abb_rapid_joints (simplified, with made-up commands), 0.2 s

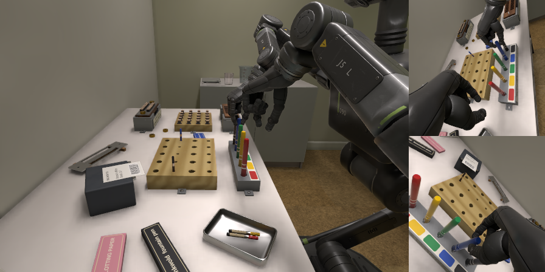R joints 138 41 -119 137 68 -62 88, 410 -105 145, 0 0 -100, 97 24 0, 2, tips 15 34 124, 16 58 125, 6 44 67, -10 40 59, -21 40 53. L joints 90 54 -50 129 94 -84 20, 387 134 223, 0 0 -100, -58 81 0, 6, tips 15 -32 124, 16 -62 125, 6 -44 74, -10 -40 66, -21 -39 59. Torso joints 181. Base. Camera 522 641 402, 1 -92 -39, -100 -1 1
T_ROB_R: MoveAbsJ [137.8,41.4,-119.4,136.8,68.5,-61.9,87.7], v10, fine, tool0;
T_ROB_R: g_MoveTo 2.0;
T_ROB_R: Set_thumb [14.9,34.0,124.5];
T_ROB_R: Set_index [16.4,58.2,125.4];
T_ROB_R: Set_middle [6.2,43.8,67.2];
T_ROB_R: Set_ring [-9.7,39.8,59.0];
T_ROB_R: Set_little [-21.3,40.4,53.3];
T_ROB_L: MoveAbsJ [89.7,54.2,-49.6,129.1,93.6,-83.6,20.0], v10, fine, tool0;
T_ROB_L: g_MoveTo 5.7;
T_ROB_L: Set_thumb [14.9,-32.1,124.3];
T_ROB_L: Set_index [15.6,-61.7,125.4];
T_ROB_L: Set_middle [6.5,-44.0,73.9];
T_ROB_L: Set_ring [-9.8,-40.1,65.7];
T_ROB_L: Set_little [-21.0,-38.9,59.3];
Set_torso [180.5];
Set_base [0.0,0.0,0.0];

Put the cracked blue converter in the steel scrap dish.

T_ROB_R: MoveAbsJ [137.4,48.6,-120.8,134.0,75.8,-47.9,56.1], v150, fine, tool0;
T_ROB_R: g_MoveTo 0.5;
T_ROB_R: Set_thumb [15.5,43.1,122.0];
T_ROB_R: Set_index [17.6,49.2,122.4];
T_ROB_R: Set_middle [6.2,43.7,65.0];
T_ROB_R: Set_ring [-9.8,40.9,56.8];
T_ROB_R: Set_little [-21.0,40.6,51.9];
T_ROB_L: MoveAbsJ [89.9,54.2,-49.5,129.0,93.7,-83.8,20.1], v10, fine, tool0;
T_ROB_L: g_MoveTo 5.8;
T_ROB_L: Set_thumb [14.8,-32.0,124.4];
T_ROB_L: Set_index [15.3,-62.2,125.8];
T_ROB_L: Set_ring [-9.9,-40.3,65.8];
T_ROB_L: Set_little [-20.6,-38.9,59.4];
Set_base [0.0,-0.2,0.0];
